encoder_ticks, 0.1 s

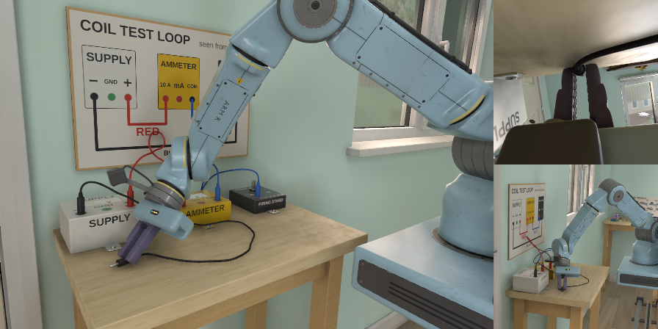R joints -65 55 -23 98 82 60 29, 373 537 16, -20 68 -71, -96 -28 0, 10. Torso joints 506. Camera -141 685 264, 79 -58 -19, -59 -81 4
1312,2671,1786,3169,2984,2736,2375,10,506

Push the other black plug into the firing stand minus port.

1313,2664,1784,3171,2978,2737,2380,0,506
